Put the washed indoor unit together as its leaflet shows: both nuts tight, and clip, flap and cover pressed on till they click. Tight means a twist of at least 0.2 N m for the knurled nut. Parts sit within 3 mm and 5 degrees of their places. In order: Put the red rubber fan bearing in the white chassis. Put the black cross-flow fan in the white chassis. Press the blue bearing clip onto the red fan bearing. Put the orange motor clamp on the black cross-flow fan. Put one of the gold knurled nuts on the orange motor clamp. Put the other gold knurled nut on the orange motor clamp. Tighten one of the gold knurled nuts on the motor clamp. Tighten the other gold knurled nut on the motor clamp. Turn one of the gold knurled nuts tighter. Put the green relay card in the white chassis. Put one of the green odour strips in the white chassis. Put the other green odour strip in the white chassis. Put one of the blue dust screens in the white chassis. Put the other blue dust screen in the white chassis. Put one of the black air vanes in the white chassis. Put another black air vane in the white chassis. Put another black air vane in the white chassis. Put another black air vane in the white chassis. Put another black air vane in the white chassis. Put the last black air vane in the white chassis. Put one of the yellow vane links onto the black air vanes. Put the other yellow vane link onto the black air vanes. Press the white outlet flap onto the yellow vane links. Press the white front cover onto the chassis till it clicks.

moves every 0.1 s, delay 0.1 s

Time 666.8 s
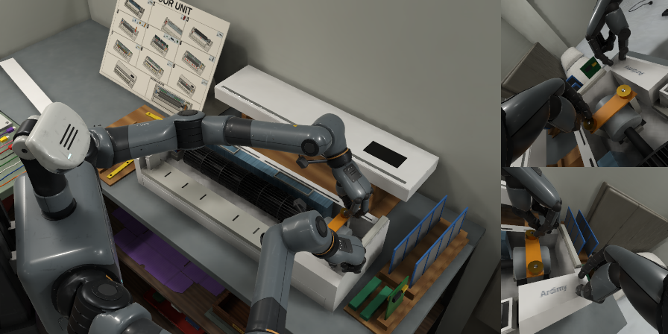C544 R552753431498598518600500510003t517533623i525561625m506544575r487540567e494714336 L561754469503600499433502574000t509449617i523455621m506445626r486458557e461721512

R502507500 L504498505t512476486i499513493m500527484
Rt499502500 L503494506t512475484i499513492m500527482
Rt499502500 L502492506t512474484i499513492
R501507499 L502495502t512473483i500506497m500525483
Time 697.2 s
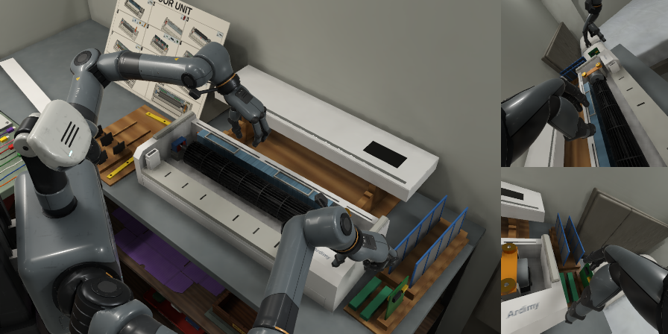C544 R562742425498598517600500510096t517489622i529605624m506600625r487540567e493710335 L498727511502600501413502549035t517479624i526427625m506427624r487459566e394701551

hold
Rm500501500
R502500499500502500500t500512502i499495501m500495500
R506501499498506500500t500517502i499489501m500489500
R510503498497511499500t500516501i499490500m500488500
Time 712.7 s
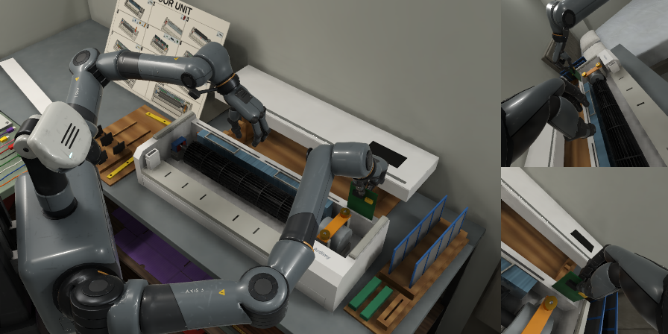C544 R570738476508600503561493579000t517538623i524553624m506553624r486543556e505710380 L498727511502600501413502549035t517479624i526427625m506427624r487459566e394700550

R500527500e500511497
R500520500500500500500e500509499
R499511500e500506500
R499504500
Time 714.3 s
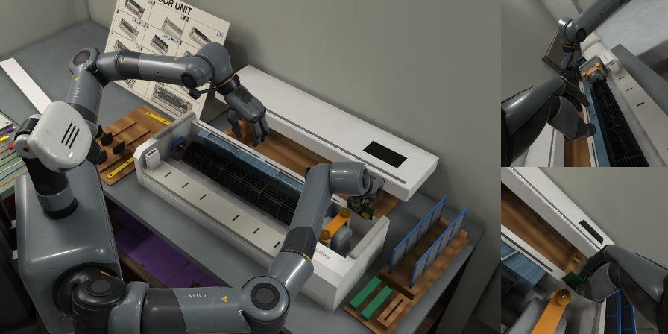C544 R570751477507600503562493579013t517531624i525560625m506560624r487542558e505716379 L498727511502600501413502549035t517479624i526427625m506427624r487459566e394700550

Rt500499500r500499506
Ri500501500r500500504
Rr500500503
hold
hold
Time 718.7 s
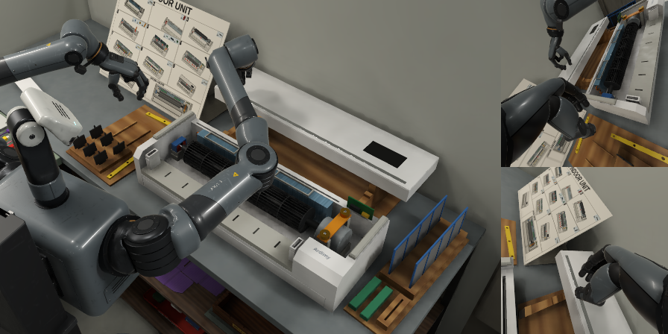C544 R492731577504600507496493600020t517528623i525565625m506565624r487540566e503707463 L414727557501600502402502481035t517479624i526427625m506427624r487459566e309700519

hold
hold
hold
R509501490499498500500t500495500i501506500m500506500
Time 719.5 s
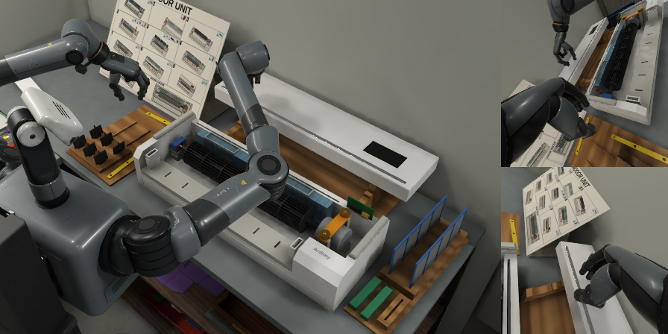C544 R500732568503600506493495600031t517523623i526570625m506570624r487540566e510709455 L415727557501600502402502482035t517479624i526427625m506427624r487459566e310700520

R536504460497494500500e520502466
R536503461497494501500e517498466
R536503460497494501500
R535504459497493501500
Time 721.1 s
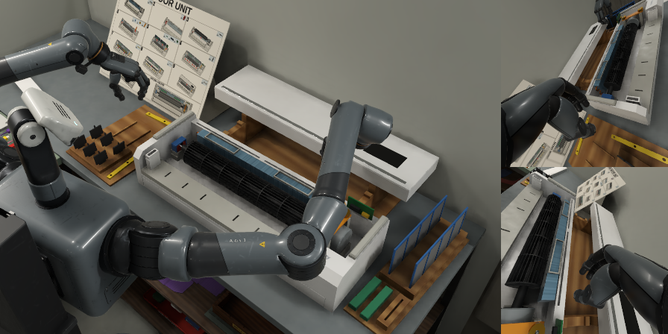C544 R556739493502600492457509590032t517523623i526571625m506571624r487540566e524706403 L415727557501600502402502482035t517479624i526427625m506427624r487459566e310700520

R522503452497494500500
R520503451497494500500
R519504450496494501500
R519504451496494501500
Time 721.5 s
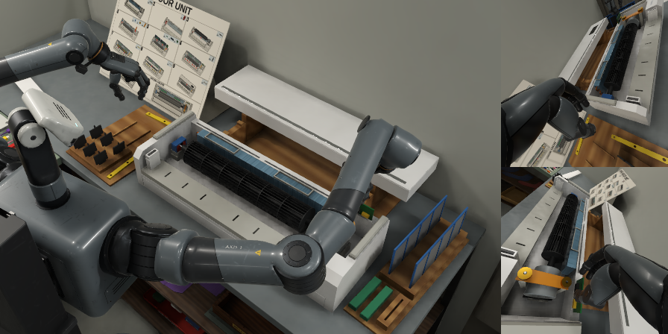C544 R566740472503599488449512585032t517523623i526571625m506571624r487540566e522704394 L415727557501600502402502482035t517479624i526427625m506427624r487459566e310700520

R519504451497494500500
R518504450497494500500
R517503450497494501500
R518504451497494501500
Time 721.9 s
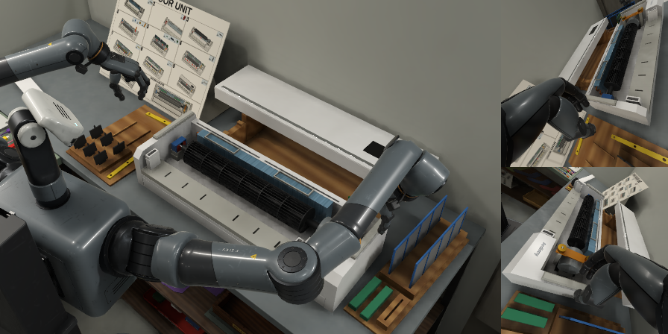C544 R574742449504599484441515579032t517523623i526571625m506571624r487540566e520701387 L415727557501600502402502482035t517479624i526427625m506427624r487459566e310700520

R518507452497494500500
R516518457497494500500
R512530465497494500500e501504499
R507543480497495500500e504508502
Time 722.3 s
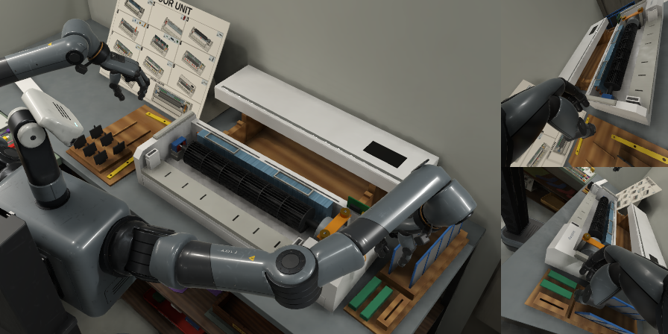C544 R581746428505598481434517573032t517523623i526571625m506571624r487540566e519701385 L415727557501600502402502482035t517479624i526427625m506427624r487459566e310700520

R503548493497496500500
R500544499498497500500
R500534500499498500500
R499519500
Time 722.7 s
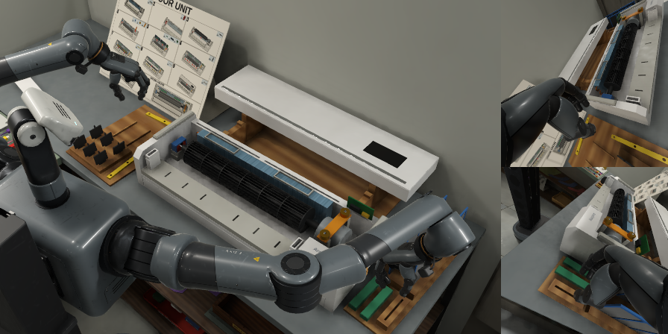C544 R583766423505597478429519568032t517523623i526571625m506571624r487540566e521706387 L415727557501600502402502482035t517479624i526427625m506427624r487459566e310700520

R499507500
hold
hold
hold
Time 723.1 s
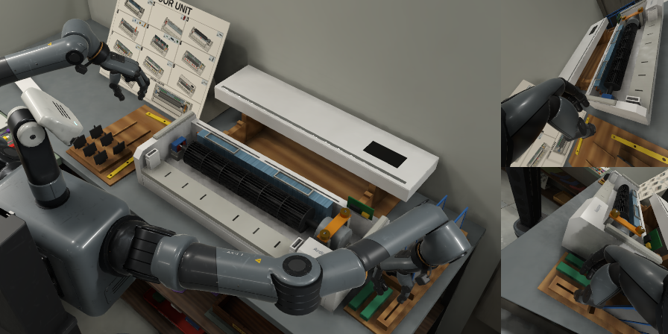C544 R583771423506597478429519567032t517523623i526571625m506571624r487540566e521708387 L415727557501600502402502482035t517479624i526427625m506427624r487459566e310700520

R499506499
R498511499
R498512499
R498510499
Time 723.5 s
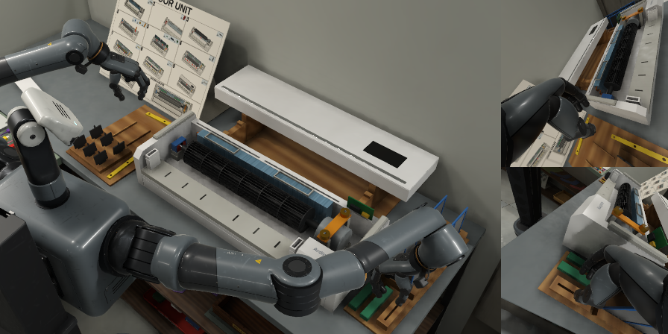C544 R583774423506597478429519567032t517523623i526571625m506571624r487540566e521709387 L415727557501600502402502482035t517479624i526427625m506427624r487459566e310700520

R498509499
R499507499
R500505500
R500504500
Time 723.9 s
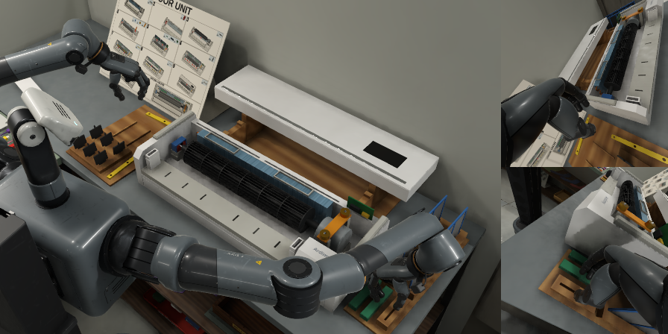C544 R582778422506597478429519567032t517523623i526571625m506571624r487540566e521710386 L415727557501600502402502482035t517479624i526427625m506427624r487459566e310700520

hold
R500502500
Rm500502501
hold
Rm500503502
hold
R500501498m500504502
R497502495
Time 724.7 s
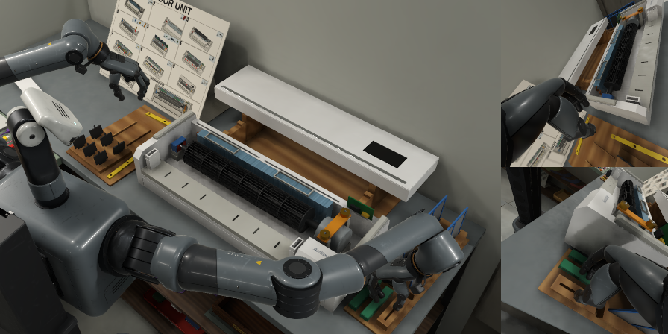C544 R582778423506597478429519567031t517522623i526571625m506569624r487540566e521710386 L415727557501600502402502482035t517479624i526427625m506427624r487459566e310700520

R494502493m500504502
R491502490m500505502
R489502488
R489502488
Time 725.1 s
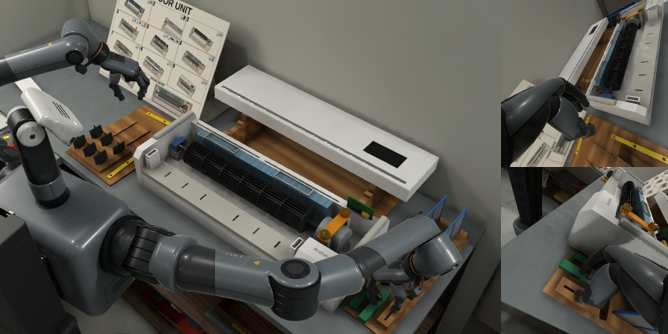C544 R580778420506597478429519567031t517522623i526571625m506570624r487540566e519707383 L415727557501600502402502482035t517479624i526427625m506427624r487459566e310700520

R491502490
R493502492m500505501
R496502495
R498501497
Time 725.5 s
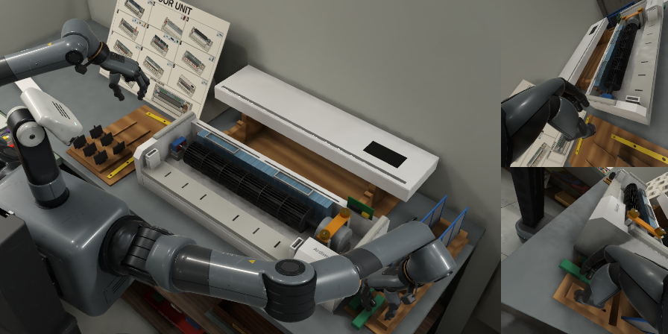C544 R576778416506597478429519567032t517522623i526571625m506571625r487540566e517702379 L415727557501600502402502482035t517479624i526427625m506427624r487459566e310700520

R499499498
R500497499
R499495500m500502501
R494495498502501502500m500499500
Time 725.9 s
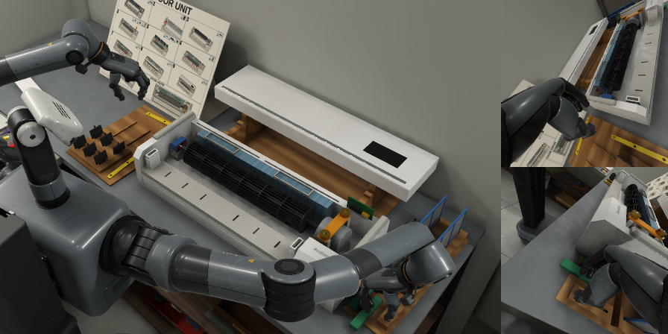C544 R575777415506597478429519567034t517522623i526571625m506574625r487540566e517701379 L415727557501600502402502482035t517479624i526427625m506427624r487459566e310700520

R488496495505502505500m500497499
R484497493507501507500m500496499
R483497493507501508500
R483498493507501508500
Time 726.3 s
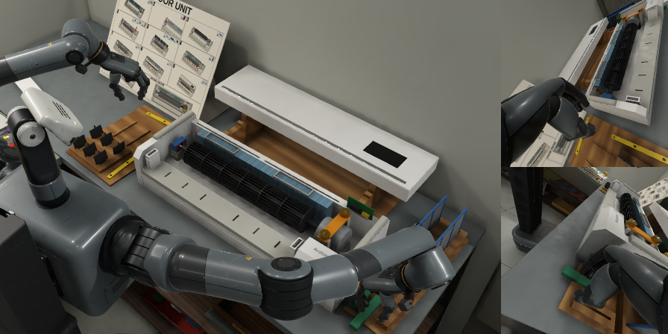C544 R570776414499599484429511569033t517522623i526571625m506572625r487540566e515697377 L415727557501600502402502482035t517479624i526427625m506427624r487459566e310700520

R485499494506501506500
R491499496504501504500
R496499498
hold
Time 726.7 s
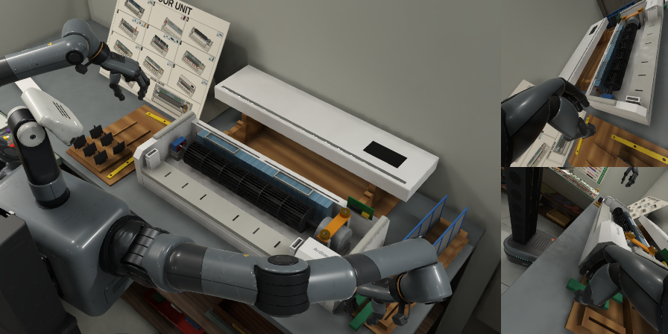C544 R564775412490599493429498571032t517522623i526571625m506571625r487540566e513694376 L415727557501600502402502482035t517479624i526427625m506427624r487459566e310700520

hold
hold
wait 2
R501505502
R501510504
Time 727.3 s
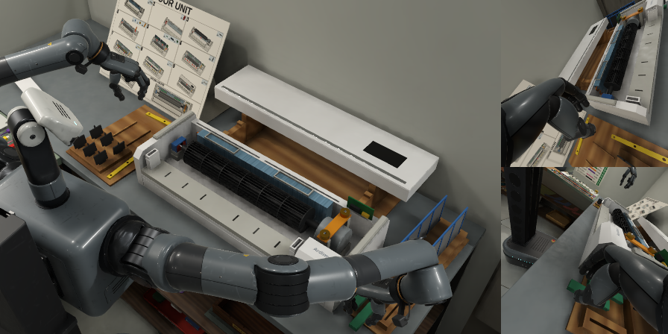C544 R564775412490599493429498571032t517522623i526571625m506571625r487540566e513694376 L415727557501600502402502482035t517479624i526427625m506427624r487459566e310700520

R501512503
R501511501
R500510500
R499509500
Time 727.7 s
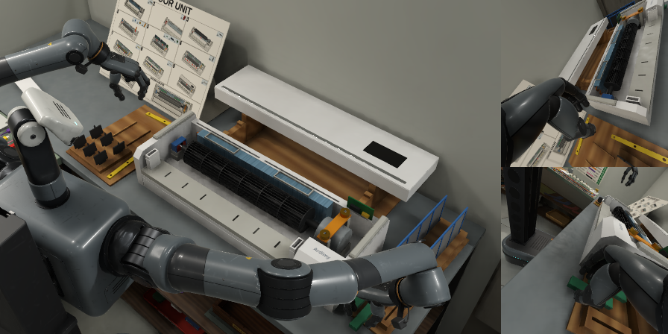C544 R564780413490599493429498571032t517522623i526571625m506571625r487540566e515697377 L415727557501600502402502482035t517479624i526427625m506427624r487459566e310700520

R500506499
R500504499
hold
hold
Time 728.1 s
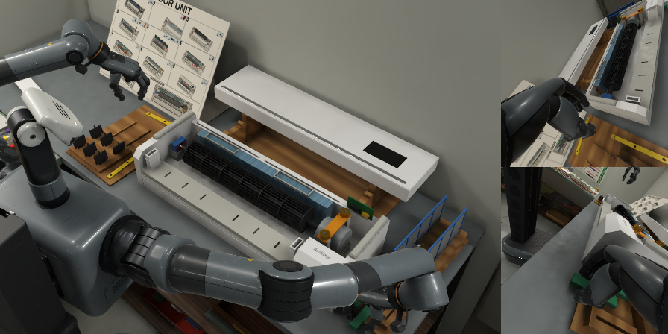C544 R564783412490599493429498571032t517522623i526571625m506571625r487540566e515699377 L415727557501600502402502482035t517479624i526427625m506427624r487459566e310700520

hold
Rt500505500i500495500m500495500
hold
Ri500495500m500495500
Rt500504500i500495500m500495500
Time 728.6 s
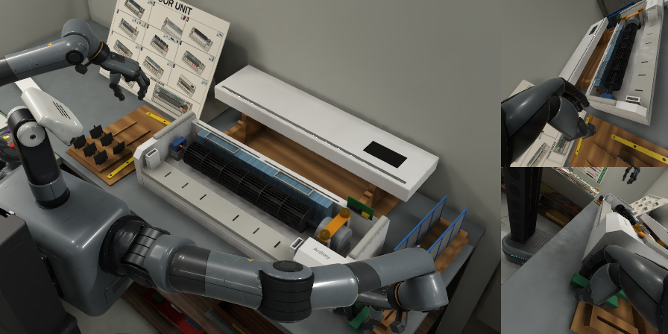C544 R564783412490599493429498571024t517526623i525567625m506567625r487540566e515699377 L415727557501600502402502482035t517479624i526427625m506427624r487459566e310700520

Ri500495500m500495500
Rt500504500i500495500m500495500
Rt500503499i500499499m500499499
Rt501509498i500497499m500497498r500500498
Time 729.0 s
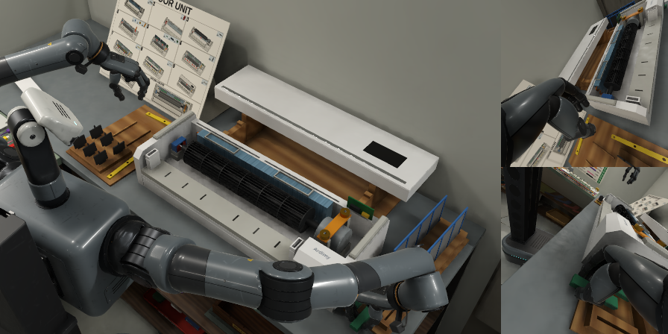C544 R564783412490599493429498571019t517527624i525563625m506563625r487540566e515699377 L415727557501600502402502482035t517479624i526427625m506427624r487459566e310700520

Rt502515496i500494498m500494497r500500497
Rt502516495i499493498m500493497
R500493500500501500500i499491497m500492497r500500497
R501480498500502500500t501515496r500500497
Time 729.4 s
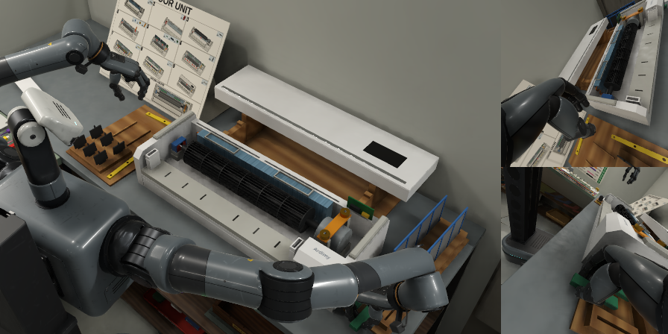C544 R564783412490599493430498571017t517530623i525563625m506563624r487540564e515699377 L415727557501600502402502482035t517479624i526427625m506427624r487459566e310700520

R502466494500505500500
R503455490500508500500r500500497
R503450490500509500500
R503447492500511500500
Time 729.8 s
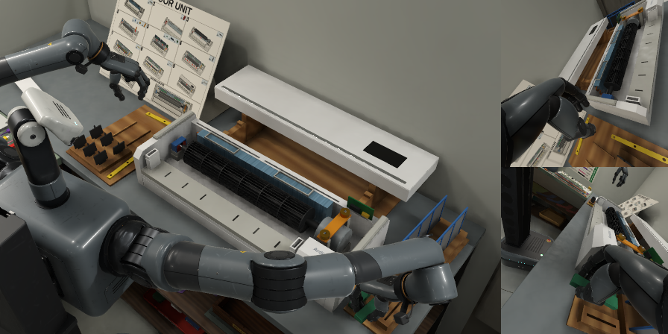C544 R565766409489599494436498577017t517529623i525563624m506563624r487540560e512690376 L415727557501600502402502482035t517479624i526427625m506427624r487459566e310700520

R500450501500513501500r500501498
R494456514500515501500
R487467528500517500500
R482480539500518500500r500501499
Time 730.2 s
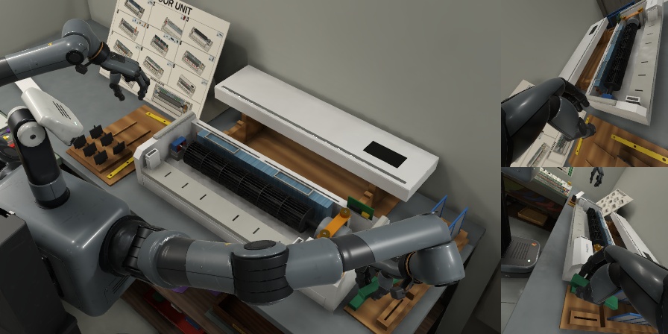C544 R564746413488599496454498589017t517529623i525563624m506563624r487541558e505679373 L415727557501600502402502482035t517479624i526427625m506427624r487459566e310700520

R480489546500517500500e484494486
R480494549501516500500e488499487
R479496549501516500500e491502488
R479497548500517500500e494505489
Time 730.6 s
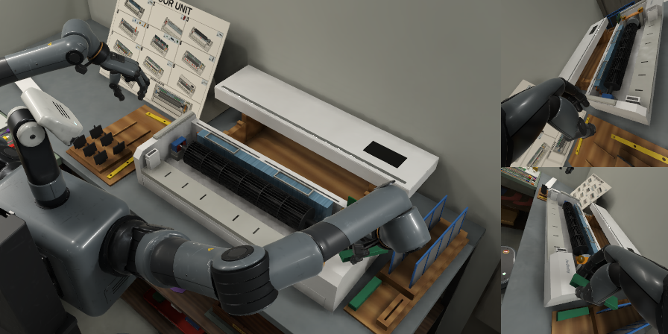C544 R555741433487599499478498598017t517529623i525563624m506563624r487542557e497676367 L415727557501600502402502482035t517479624i526427625m506427624r487459566e310700520

R479496549500517500500e497504494
R478496550501516499500
R478496550501516499500
R479497549500516499500
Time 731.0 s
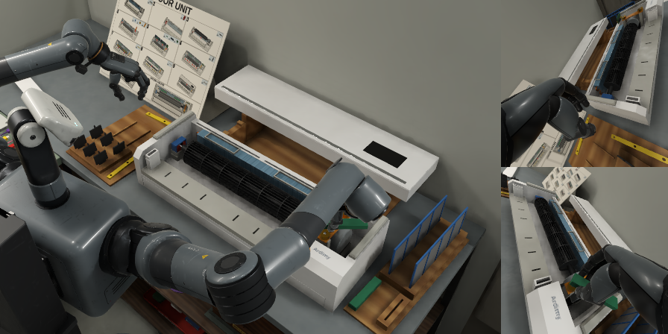C544 R546739455488599502503498600017t517529623i525563624m506563624r487542557e496677365 L415727557501600502402502482035t517479624i526427625m506427624r487459566e310700520

R479497549500516500500
R479497549500516500500
R479497550501516499500
R478497550501516499500
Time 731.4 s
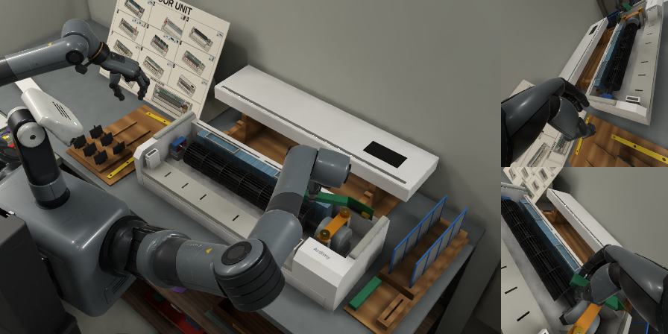C544 R537738476488599504527499596017t517529623i525563624m506563624r487542557e499676370 L415727557501600502402502482035t517479624i526427625m506427624r487459566e310700520

R478498549500515499500
R480498547501515499500
R484502543502516499500e542572535
R487515537501517500500e530561540
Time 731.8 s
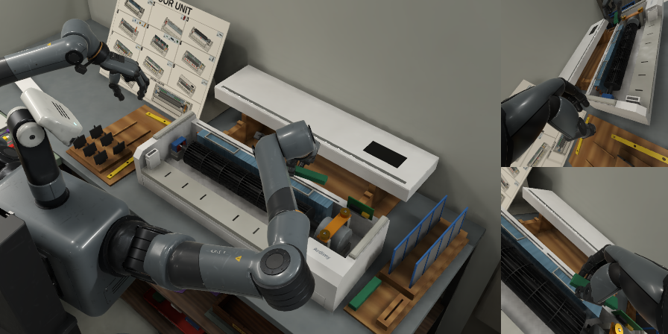C544 R528737497490599507549499587017t517529623i525563624m506563624r487542557e514692379 L415727557501600502402502482035t517479624i526427625m506427624r487459566e310700520

R488528528500514499500
R493534514500510499500
R498530503501506499500
R500518499
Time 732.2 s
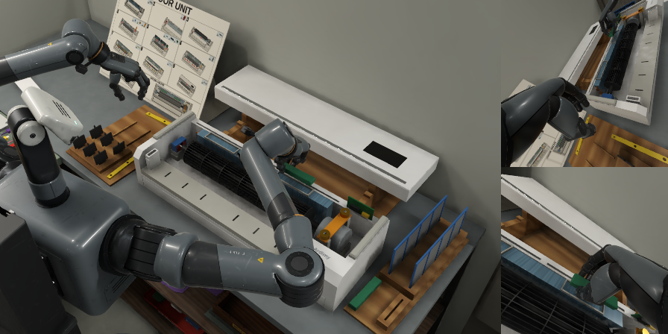C544 R524748507492599509564498577017t516529623i525563624m506563624r487542557e523712392 L415727557501600502402502482035t517479624i526427625m506427624r487459566e310700520

R500507498
R500502499
hold
hold
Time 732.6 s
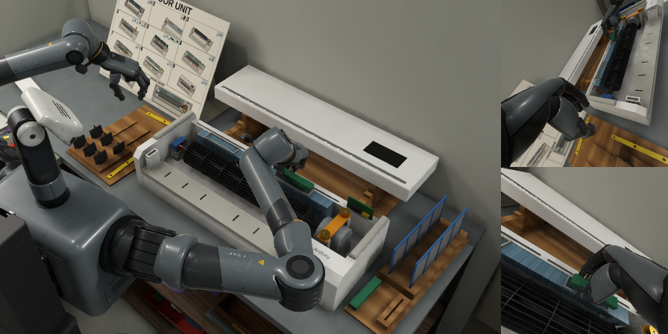C544 R524751506493599510565497576017t516529623i525563624m506563624r487542557e523713392 L415727557501600502402502482035t517479624i526427625m506427624r487459566e310700520

hold
hold
hold
R498501500499500499500
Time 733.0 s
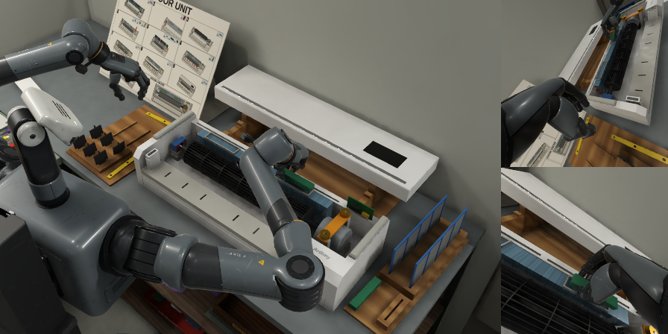C544 R524751506493599510565497576017t516529623i525563624m506563624r487542557e523713392 L415727557501600502402502482035t517479624i526427625m506427624r487459566e310700520

R496503500498499498500
R498504500
R501505501
R501505502
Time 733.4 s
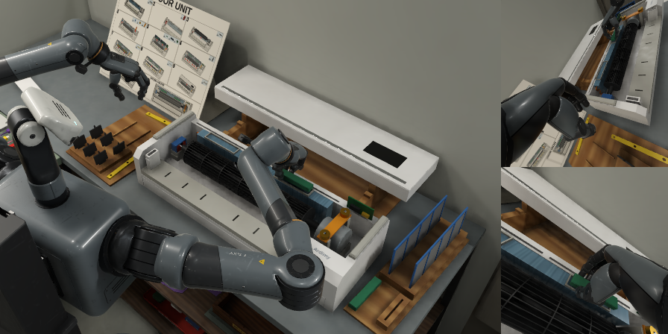C544 R523752506495600508564497577017t516529623i525563624m506563624r487542557e523714393 L415727557501600502402502482035t517479624i526427625m506427624r487459566e310700520

hold
R499501501
R498501501
R498501500502500501500
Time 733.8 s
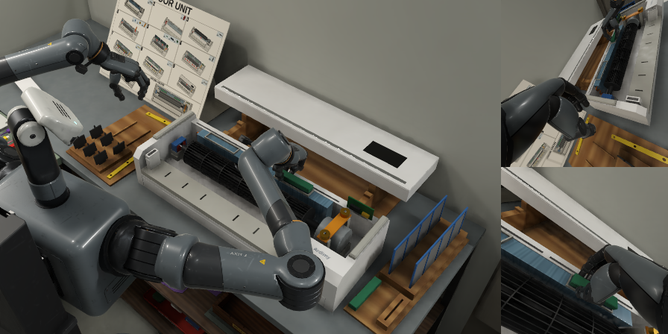C544 R523754507494600508564498577017t516529623i525563624m506563624r487542557e523715393 L415727557501600502402502482035t517479624i526427625m506427624r487459566e310700520

R500502499503500503500
R501503499
R501504499
hold
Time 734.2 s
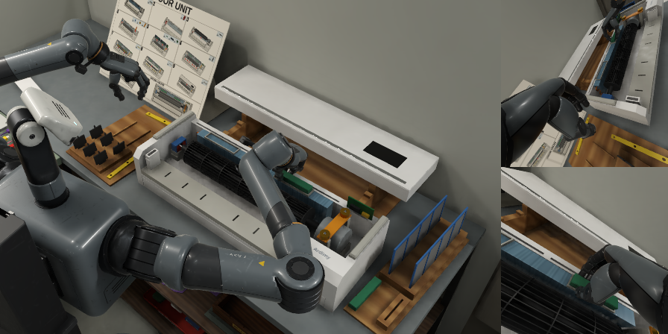C544 R523754507492599511564497577017t516529623i525562624m506563624r487542557e523715392 L415727557501600502402502482035t517479624i526427625m506427624r487459566e310700520

hold
hold
hold
Re500515503
Rt502516495i499493498m500494498r500501499e499528503
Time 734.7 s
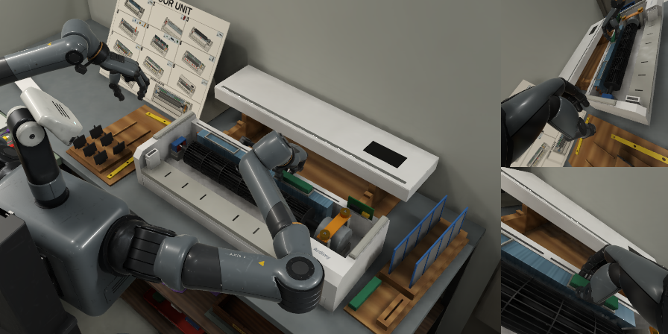C544 R523754507492599511564496577017t516529623i525562624m506562624r487542557e523715392 L415727557501600502402502482035t517479624i526427625m506427624r487459566e310700520

Re498531504
Re497527504
hold
hold
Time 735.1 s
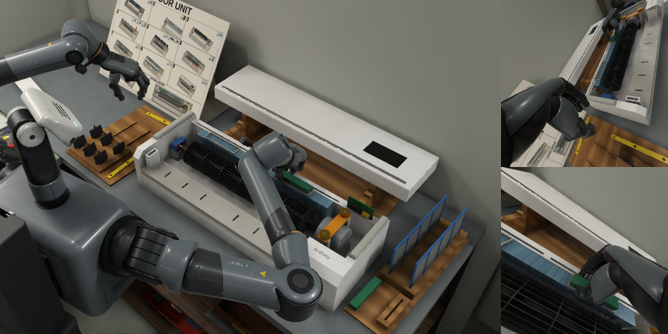C544 R523754507492599511564496577017t517529623i525563624m506563624r486543556e522726393 L415727557501600502402502482035t517479624i526427625m506427624r487459566e310700520

hold
hold
Rt501510497i500495499m500496499
Rt500502500i500499500m500499500
Rt500499500i500501500m500501500
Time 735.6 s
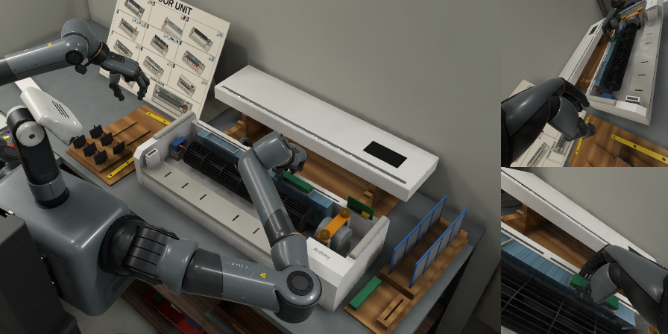C544 R523754507492599511564496577018t517529623i525563625m506563624r486543556e522727394 L415727557501600502402502482035t517479624i526427625m506427624r487459566e310700520

Rt500499500i500502500m500502500
Rt500499500i500502500m500503501
Rt500498500i500503500m500504501
Rt500494500i501507500m500509501r500499502
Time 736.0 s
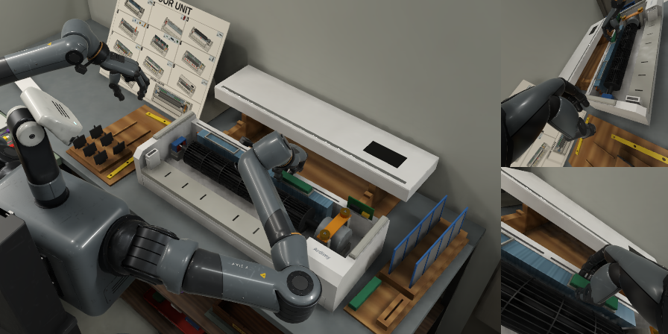C544 R523754507492599511564497577022t516526624i525565625m506563623r486543556e522727394 L415727557501600502402502482035t517479624i526427625m506427624r487459566e310700520

Rt500487499i501512500m500517501r500499505
Rt500490500i501512500m500520502r500499505
Rm500509501r500499505
Rm500501500r500499505
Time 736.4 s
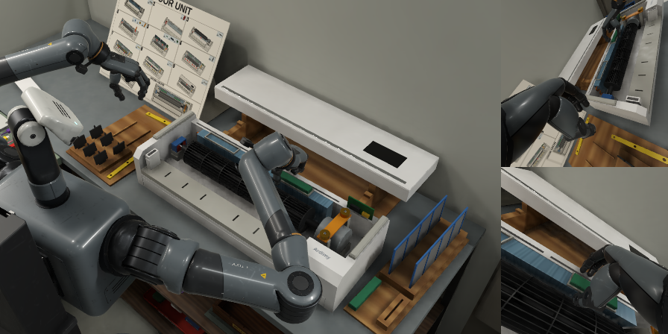C544 R523755507492599511564497577047t516515623i526577625m506581625r487542561e522727393 L415727557501600502402502482035t517479624i526427625m506427624r487459566e310700520

Rr500499505
hold
hold
hold
hold
